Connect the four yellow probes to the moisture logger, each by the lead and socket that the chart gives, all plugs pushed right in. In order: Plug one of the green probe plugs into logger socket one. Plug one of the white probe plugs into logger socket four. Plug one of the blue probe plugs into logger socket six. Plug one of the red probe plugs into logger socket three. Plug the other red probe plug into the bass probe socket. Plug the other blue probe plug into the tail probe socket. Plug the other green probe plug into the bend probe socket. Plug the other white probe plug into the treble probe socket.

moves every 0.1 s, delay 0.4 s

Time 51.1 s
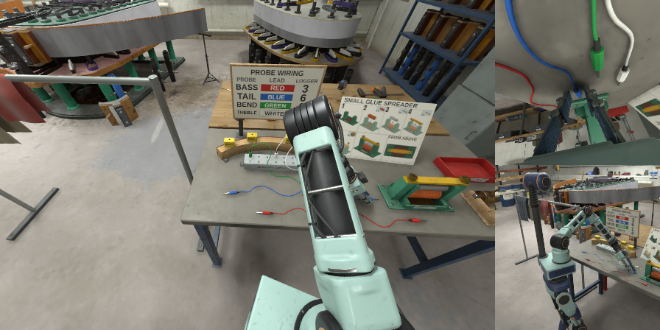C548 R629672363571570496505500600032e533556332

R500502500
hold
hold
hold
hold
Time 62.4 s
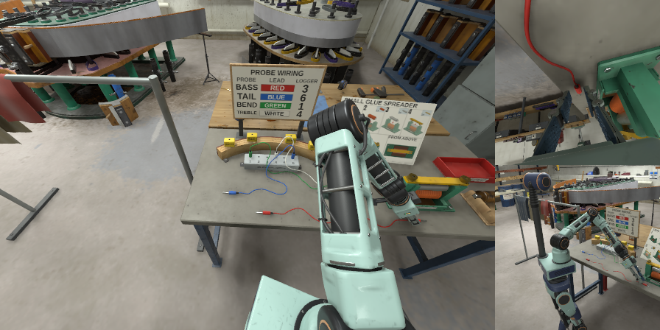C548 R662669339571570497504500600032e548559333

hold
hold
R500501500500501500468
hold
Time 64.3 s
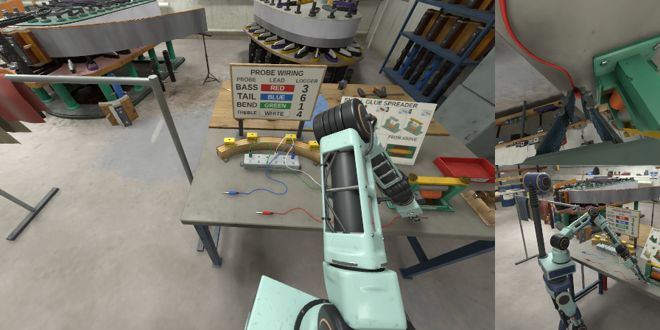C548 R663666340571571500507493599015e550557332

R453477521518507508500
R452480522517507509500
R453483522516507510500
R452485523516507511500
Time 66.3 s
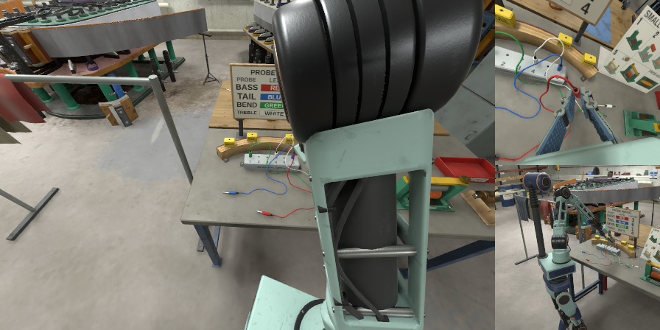C548 R559629386527577558584451525015e518513288

R454510525506505518500
R464517524504504516500e522511527
R476522521503503513500e526514530
R492525516502501509500e525515529
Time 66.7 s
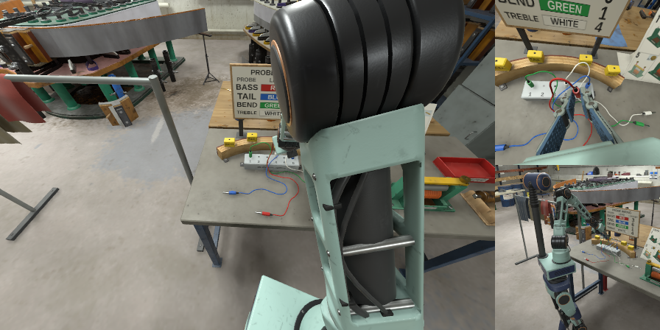C548 R537629396513574566596473511015e518514290

R503526512501500505500e522516526
R508522510
R511517508
R508509505
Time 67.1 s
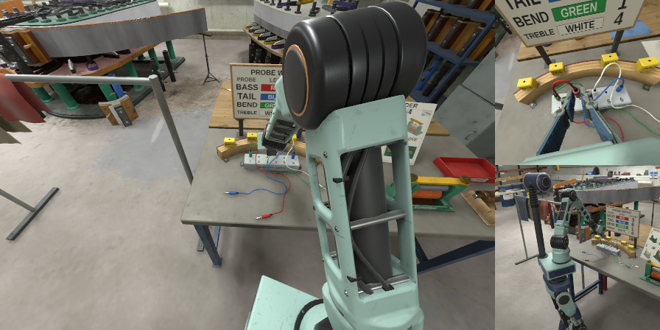C548 R521636406502571570600496502015e524519301

R505504503
R503502501
R501501501
hold
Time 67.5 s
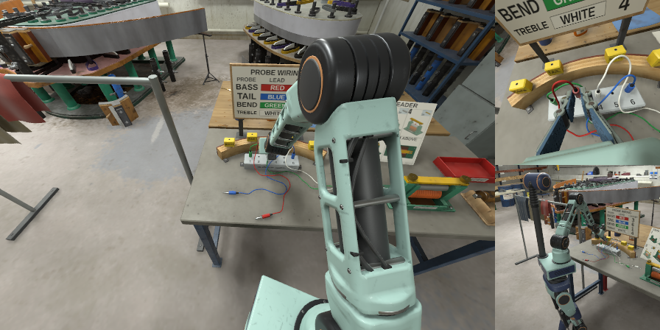C548 R523645411499571571600500501015e531525310

hold
hold
R500502500
R500504500
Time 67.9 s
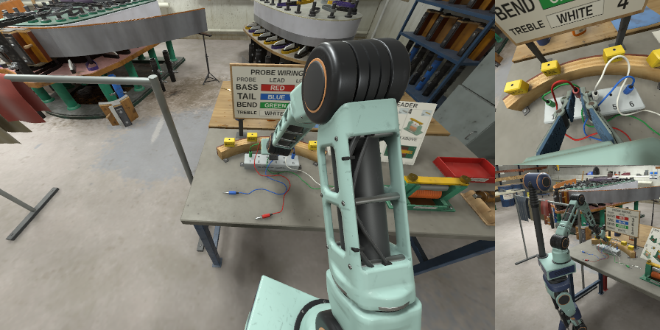C548 R524646412498571571600500502015e532526311

R500505500
R499506500
R499507500
R500507500
R500505500
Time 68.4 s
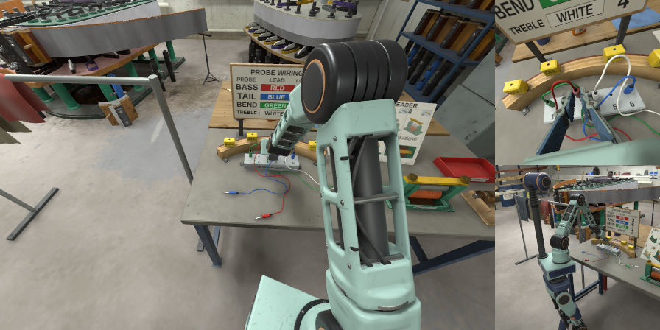C548 R524647412499571571600500502015e532527312

R500503500
R500502500
hold
hold
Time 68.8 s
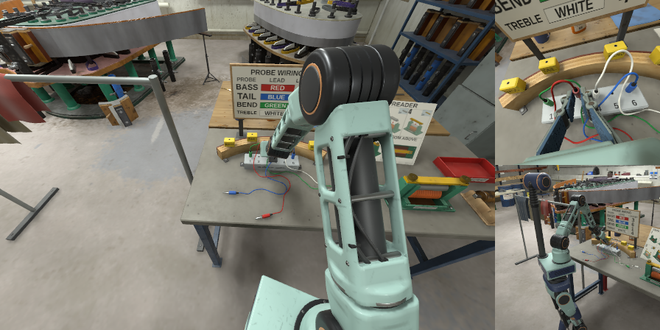C548 R524650412499571571600500502015e532528314

R500504500
R500509500
R500513499499500500500
R500515498
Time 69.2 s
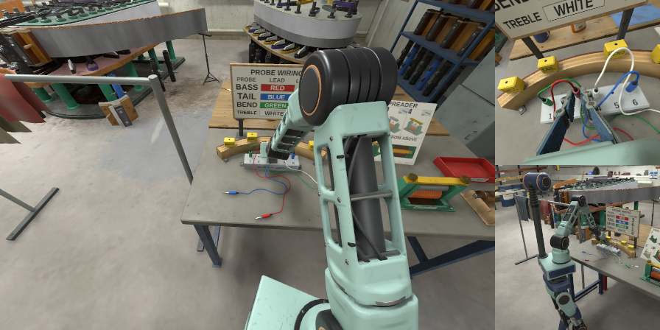C548 R524651412499571571600500502015e532529314

R500518498497500500500
R500520498
R500522497
R500517498
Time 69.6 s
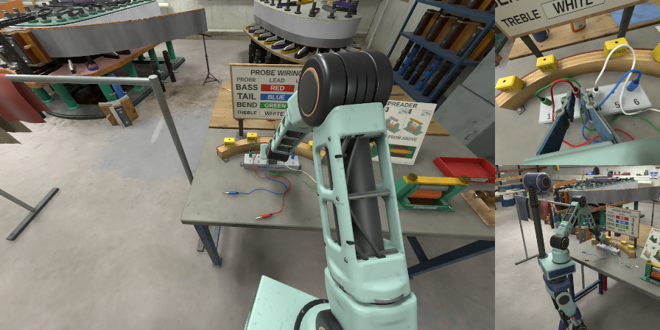C548 R524653413499571571600500502015e532531316

R500511498
R500507499
R500502499498500500500
R499498500500500500500
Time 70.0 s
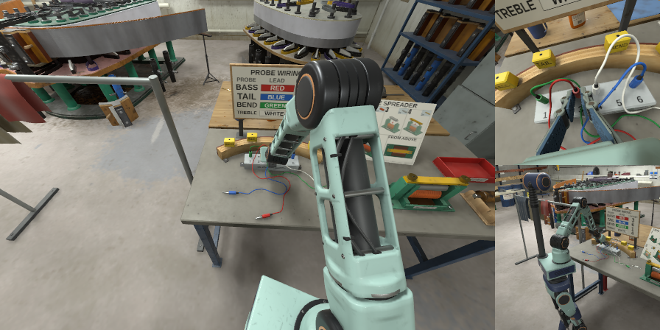C548 R524657413499570571600500502015e532533318

R499497500
hold
hold
R500499500501500501517
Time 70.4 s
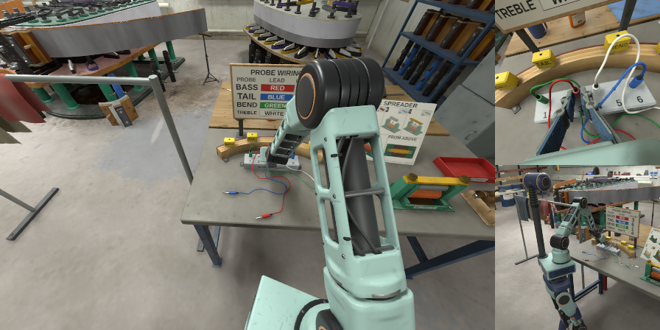C548 R524657413499571571600500502015e532533318

R500501500
R500501499
hold
R500499498
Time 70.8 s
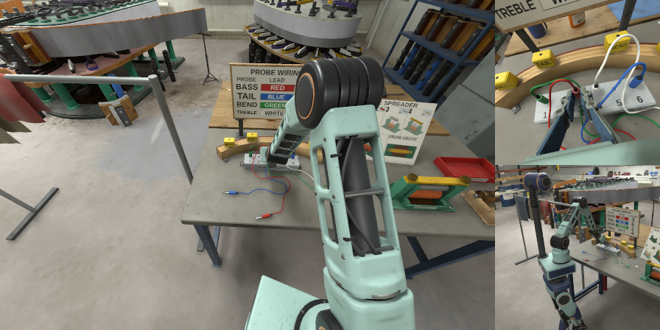C548 R524657412499571570600500502015e532533317

R500497496
R500494493
R500491490499500502500
R500487486498501506500
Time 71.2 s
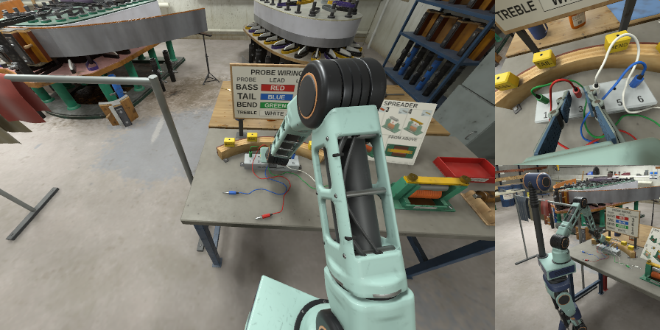C548 R524657412498570571600501502032e533533318

R501484484497502510500
R502482480495504516500
R502480477493505520500
R503479475491506522500
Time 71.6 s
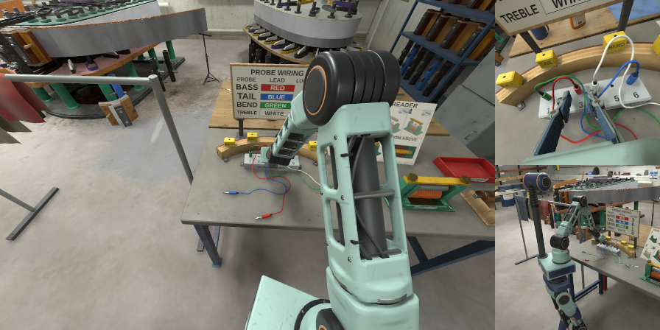C548 R524654409497571571600503501032e534530315

R504481474490506522500
R506484472488506522500
R508485469486507522500
R509488467484508521500
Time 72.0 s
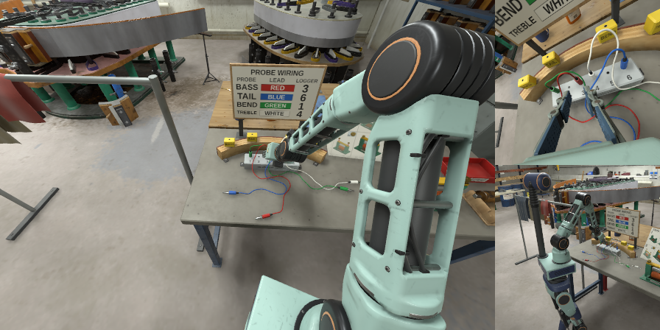C548 R525645399484574565596527493032e551522308

R510491466483508521500
R511495466481509520500
R512499465480509518500
R510504465480509516500e526511485
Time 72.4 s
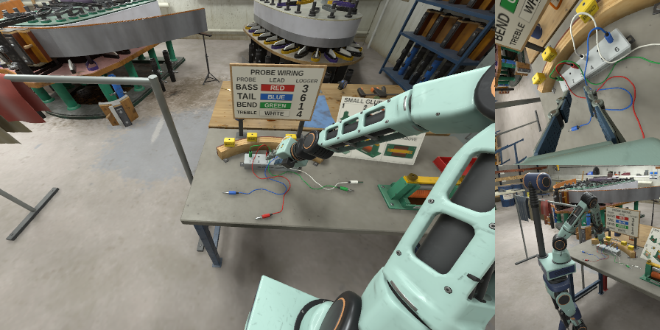C548 R528638386466578553582552476032e576521296

R511509466479509515500e522512490
R511514467477509514500
R509518469476509512500
R507522472476508510500
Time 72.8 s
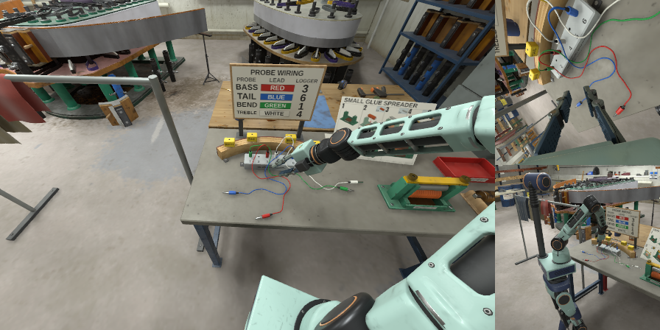C548 R533637371451579537561561449032e592524285

R505526475475508508500
R502529479474508506500
R498530483475507504500
R496527488477506502500
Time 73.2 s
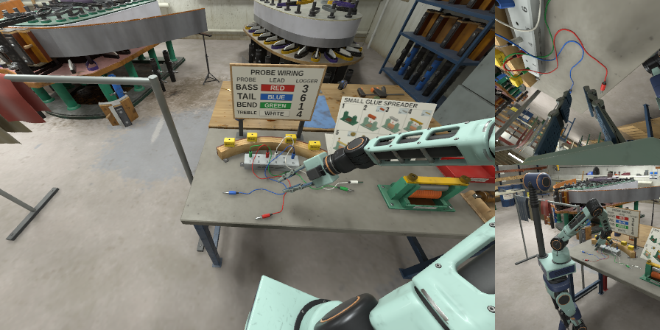C548 R538643357440578518541549423032e599528283

R496524491480505500500
R497517495486504499500
R497511497492502499500
R498505499496501499500
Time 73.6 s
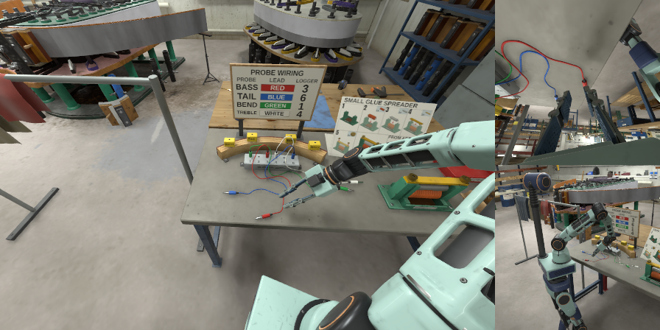C548 R538656349433574496528519406032e600537294

R500502500
hold
hold
hold
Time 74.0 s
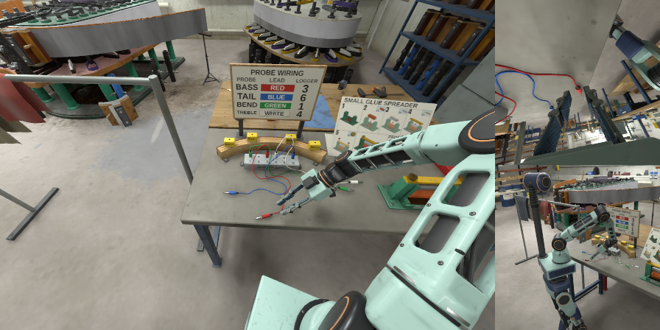C548 R536663347433573485523501403032e597543303

R496502499
R492504498500499500500
R485507497500498500500
R480509496500498500500
R477511495500498500500e497508509
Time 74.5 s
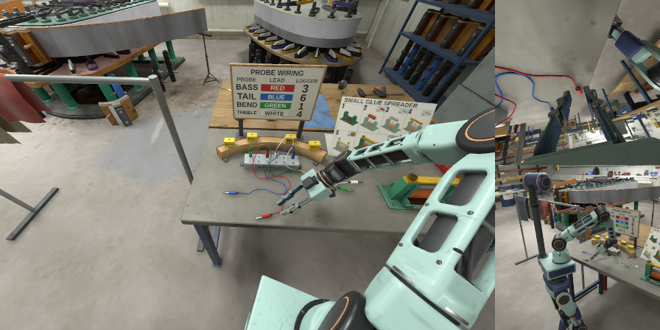C548 R536663347433573485523500403032e597543304

R479511495500498500500
R485510496
R490509497
R495507499
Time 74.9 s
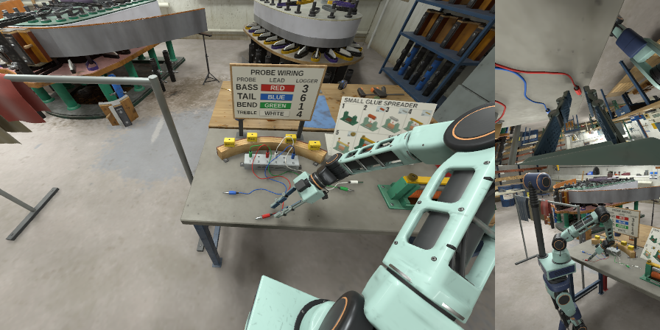C548 R529666345434573483525500403032e595545307

R498504500
hold
R500501500500500500469
hold
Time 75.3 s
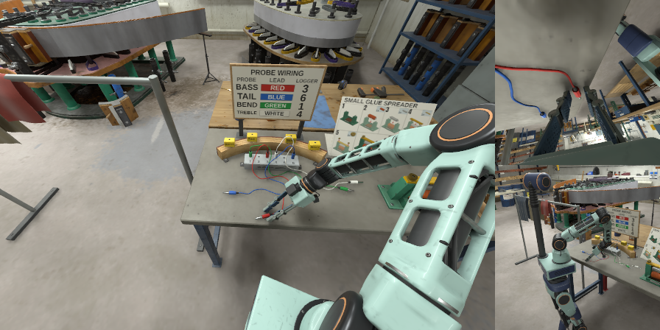C548 R523671343434573482527500404032e594549310

R500502500
hold
hold
hold
hold
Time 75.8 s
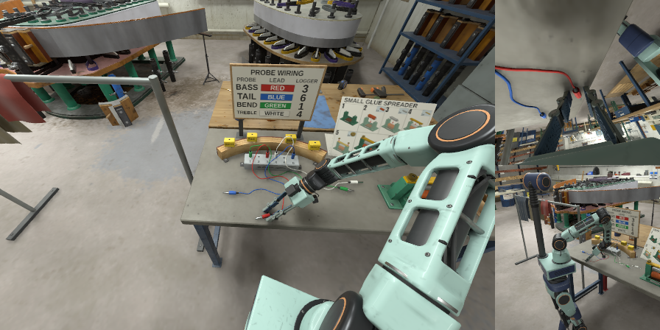C548 R523671344434573482527500404026e594549311

hold
R500498500
R500493500501500499500
R498483503506500500500
R496473507511500501500
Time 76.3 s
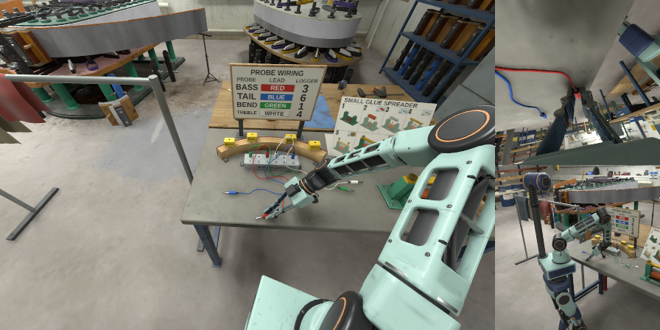C548 R523671344434573482526500404015e594550311

R493464513517499500500
R490458518521499499500
R486458523523499497500
R484458528525498495500
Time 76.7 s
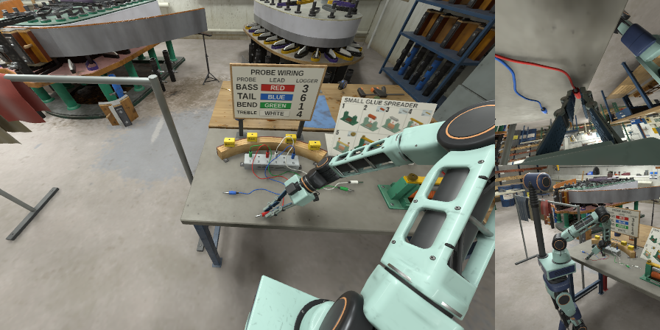C548 R522666344434574486527506404015e594546308

R481463532524498492500
R479467536523498490500
R478472539521498488500
R477475540520498486500
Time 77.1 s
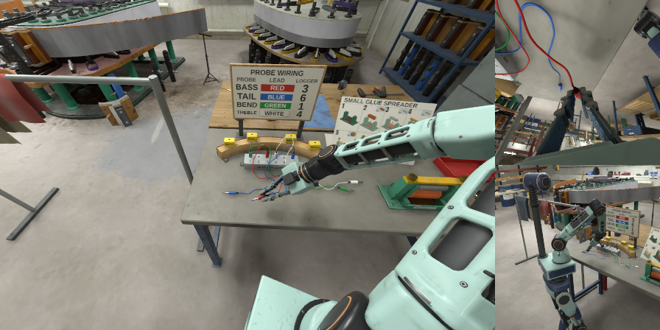C548 R517648353438577510529535411015e593532296

R478479538518498486500
R480483536516498486500
R482487532513499486500
R485490527510499488500
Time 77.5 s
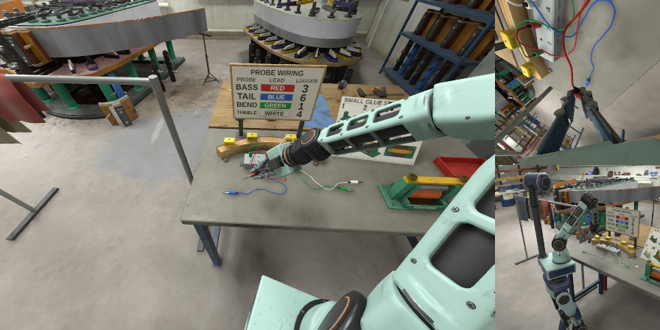C548 R508634369450579534540557428015e581520291

R488492523508499489500e454495500
R490494522507500489500e454498499
R489495522506500489500e451500498
R488495522506500489500
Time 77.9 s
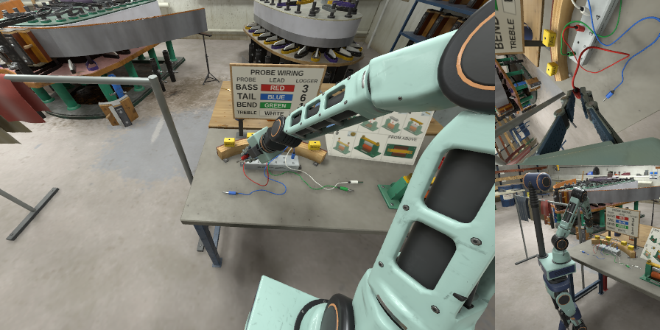C548 R498627383464579551555561443015e557512292

R490496522506500489500
R490497522505500488500
R489498524505500487500e453513500
R484499533506500481500e442524503
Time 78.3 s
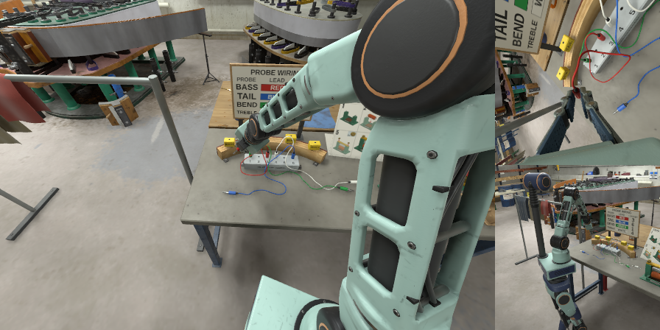C548 R493624393476578558565558450015e537511292

R480500542506500476500e433538508
R477503547505500472500e435549515
R478508545503500472500e447557523
R483515539501500476500e462560527
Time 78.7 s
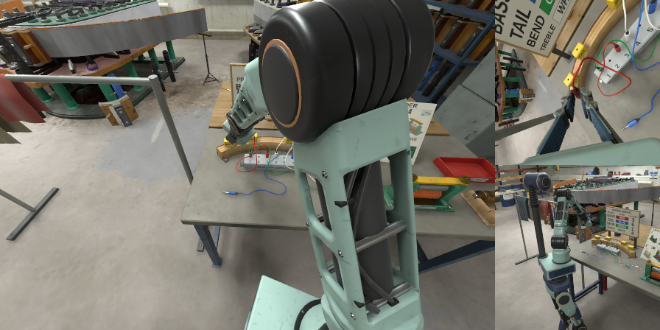C548 R487623404489576564575548455015e517515292

R488521532499500481500
R494522522499500487500
R498520513499500493500
R501514506
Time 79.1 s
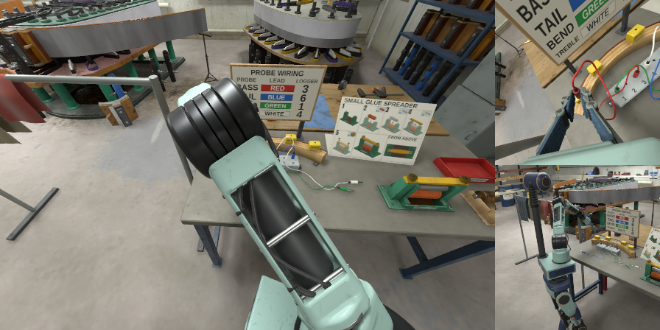C548 R477625423518572567589517457015e493535300

R501507502
R500503500500500500500
hold
R500501500
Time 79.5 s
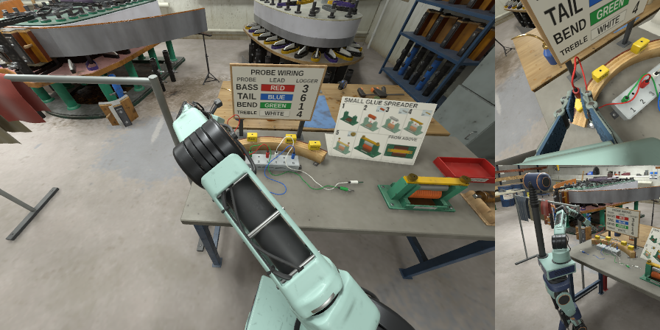C548 R474634431531569565590501456015e486555309

hold
hold
R500502500
R500504500
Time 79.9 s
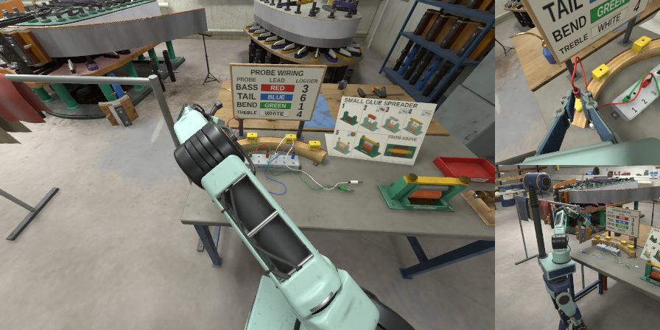C548 R474635431531569565590501456015e486557310

R500506500
R500507500
R500508500
R500507500
R500505500
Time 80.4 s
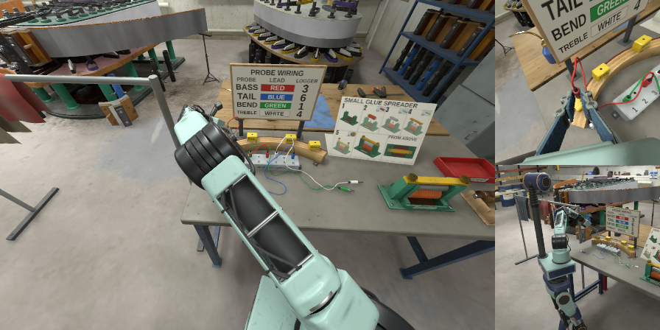C548 R474636431531569565590502456015e485557310

R500503500
hold
R500501500
hold
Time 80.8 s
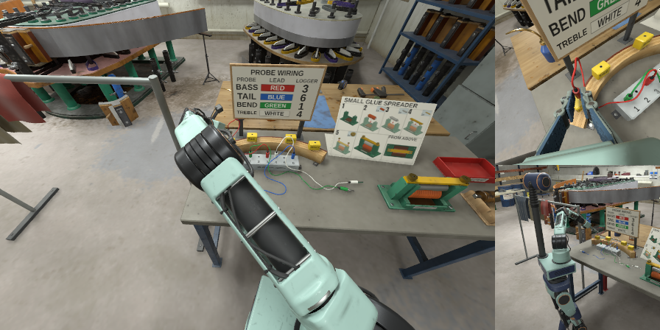C548 R474639431531569565590501456015e485559311

hold
R500504499
R500509499
R499513499499500500500
R499517499
R499518499498500501500
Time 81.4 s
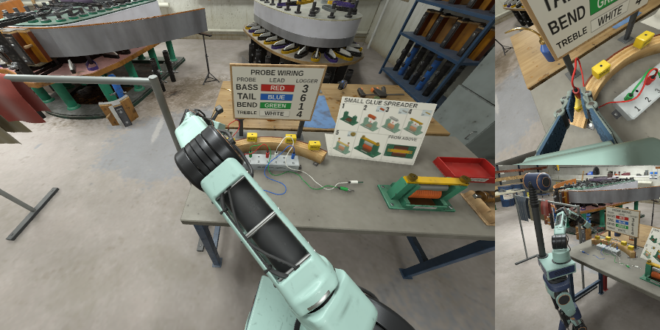C548 R474640431531569565590502456015e485559311

R499520498
R499522499497500501500
R499517498497500501500
R499512499
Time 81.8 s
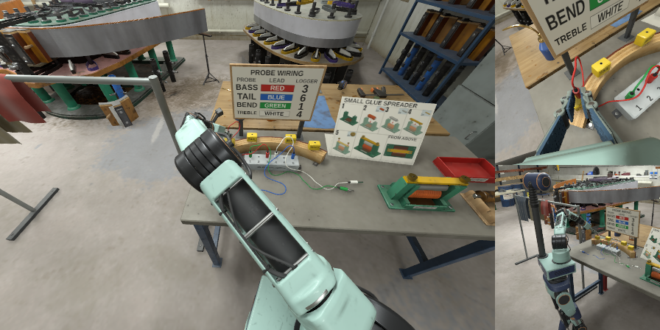C548 R474643432531569566590501456015e484562311

R499509499498500501500
R500503500499500500500
R500499500500500500500
R500497501501500500500
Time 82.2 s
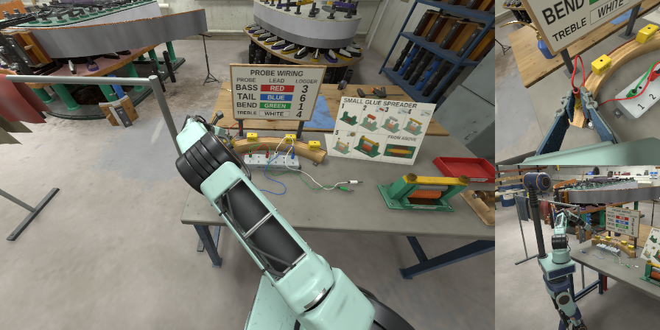C547 R474646432531569566590502456015e483564313

hold
hold
R500499500501500500517
R500501500
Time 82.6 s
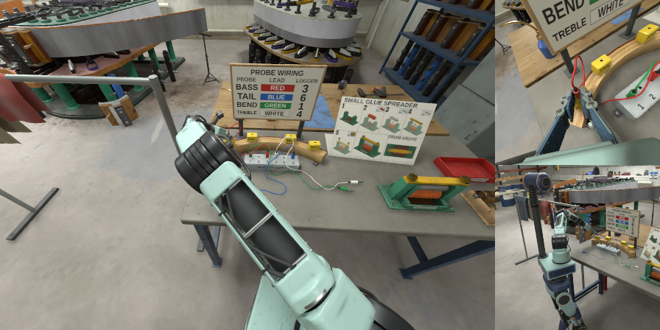C548 R474646431531569565590501456015e484563311

hold
R500502499
R499499498
R499497496
R498494493
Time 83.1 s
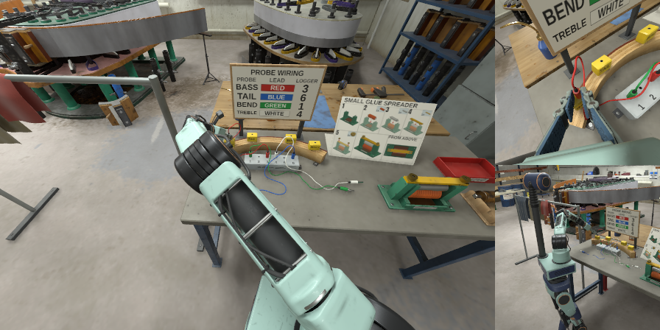C548 R474645431531569566590502456022e484563311

R496490491500500501500
R494486487501501506500
R495484483502502511500
R496481478502503516500
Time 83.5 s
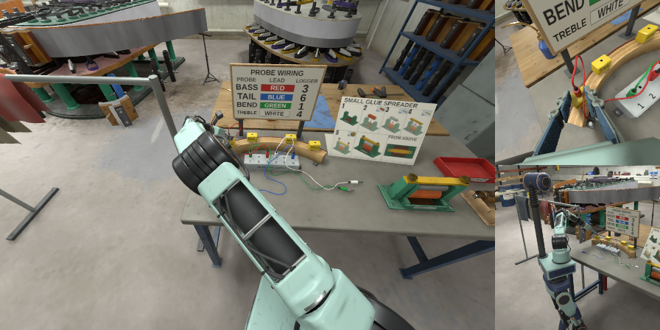C548 R474645430531568566590502456032e483562310

R497479473502504521500
R501480470501505524500
R506484468499506526500
R511489466496507526500
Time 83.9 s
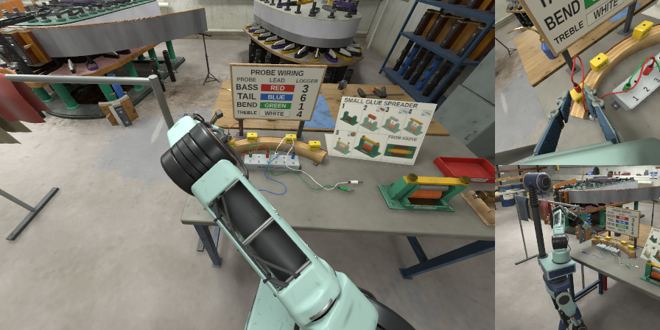C548 R472640425525570567589510455032e482553305

R515494466494507525500
R518499466493507525500
R519503466492507524500
R517505472491506520500
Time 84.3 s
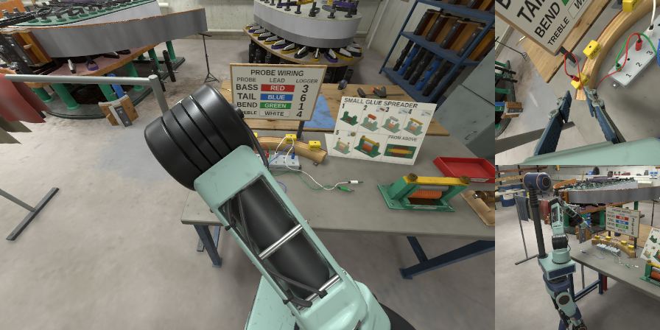C548 R472631412504574567576541450032e490532294

R515506477491505516500
R514506480492505515500
R514508481492505514500
R515510482491505514500
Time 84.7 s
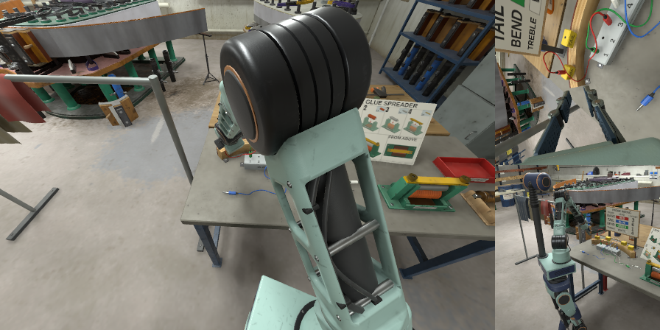C548 R480630397483577561550560438032e513517292

R514511482490504514500
R516513481489505516500
R518518478487506517500
R519522478485507518500
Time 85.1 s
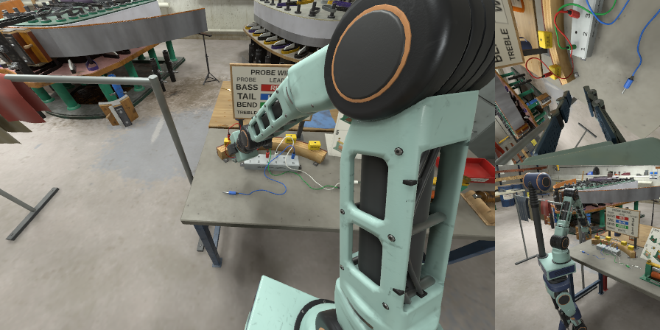C548 R487632387470578554530562428032e535514296

R517525479482507519500
R515529481480507519500
R511532485480507517500
R506533487480506514500
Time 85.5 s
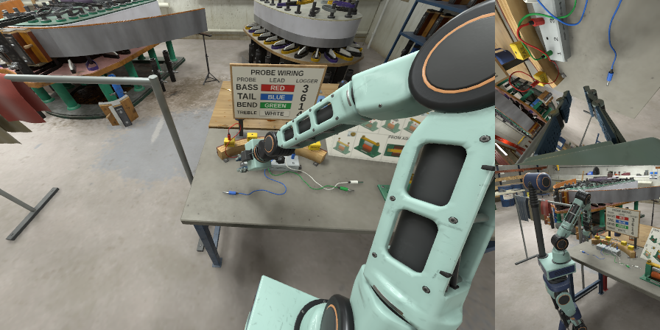C548 R494639378457579545510553416032e562519301

R502531491481505511500
R500525495484504508500
R499516497489502504500
R499508498494501502500
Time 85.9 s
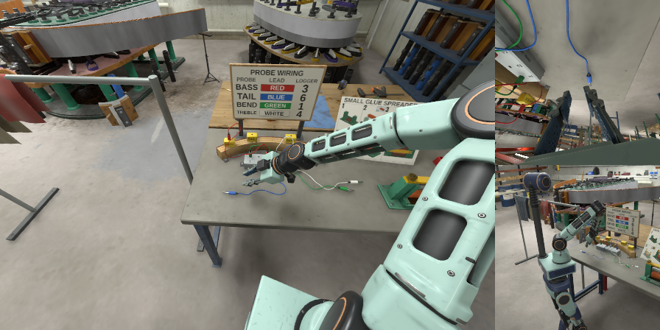C548 R500651370441575528489528404032e589538306

R499504499
hold
R500500501500500500500
hold
